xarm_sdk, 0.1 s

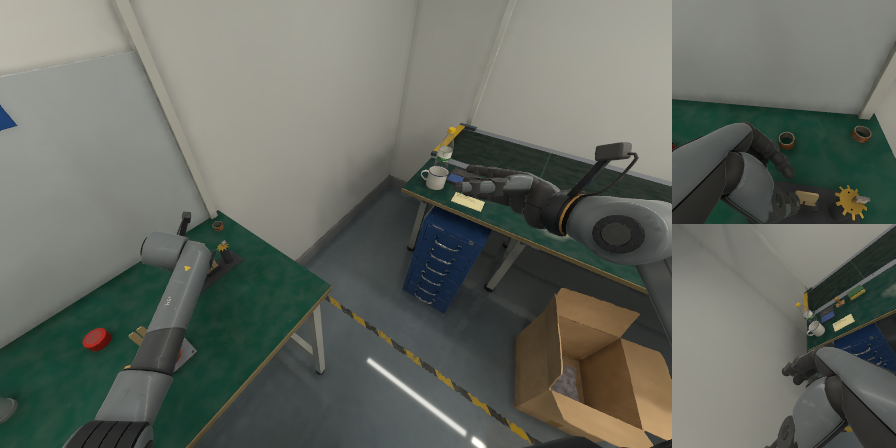R 487 -316 438, 63 75 -20, 68 -65 -34, 96, tips 17 -13 122, 29 106 123, 6 107 125, -18 107 121. L 684 301 101, 39 -37 -85, -33 -91 24, 6, tips 17 -30 124, 25 -62 125, 6 -44 75, -13 -40 67. Base. Head -10 45. Camera 132 -14 726, 70 -12 -70, -17 -99 0
right.set_servo_cartesian([487.4, -316.1, 438.0, -119.8, -66.7, -11.9])
right.set_gripper_position(850)
right.move_thumb(16.8, -12.7, 121.9)
right.move_index(29.1, 106.0, 123.5)
right.move_middle(5.6, 107.0, 124.6)
right.move_ring(-18.0, 106.8, 121.1)
left.set_servo_cartesian([683.7, 301.1, 101.1, 163.9, -28.4, -12.4])
left.set_gripper_position(57)
left.move_thumb(16.6, -30.2, 123.8)
left.move_index(24.9, -62.5, 125.1)
left.move_middle(5.6, -43.7, 75.0)
left.move_ring(-13.1, -40.2, 66.6)
base.move(0.0, 0.0, 0.0)
head.move(-9.8, 44.6)

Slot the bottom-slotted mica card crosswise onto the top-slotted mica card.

right.set_servo_cartesian([486.7, -316.1, 438.3, -119.8, -66.7, -11.9])
left.set_servo_cartesian([691.7, 293.5, 87.0, 163.9, -28.9, -12.9])
left.set_gripper_position(58)
left.move_thumb(16.8, -30.2, 124.3)
left.move_index(24.7, -62.7, 125.2)
left.move_middle(5.6, -43.7, 75.1)
left.move_ring(-13.1, -40.2, 67.1)
base.move(0.2, 0.0, 0.0)
